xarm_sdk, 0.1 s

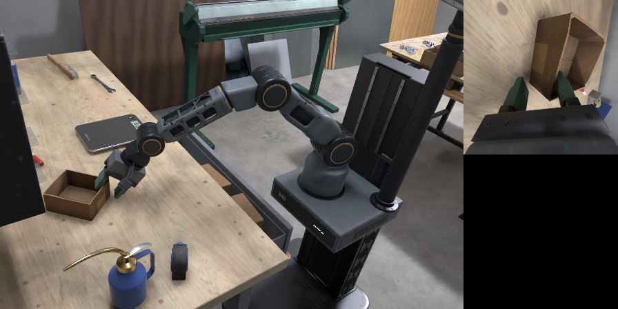R 695 -220 40, 58 -20 -79, 74 -27 61, 50. Camera 945 608 763, -51 -64 -57, -82 57 10
arm.set_servo_cartesian([695.0, -220.2, 39.7, 142.1, -0.4, 70.6])
arm.set_gripper_position(454)

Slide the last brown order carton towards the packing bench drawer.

arm.set_servo_cartesian([650.6, -204.5, 39.7, 142.4, -0.4, 70.6])
arm.set_gripper_position(453)
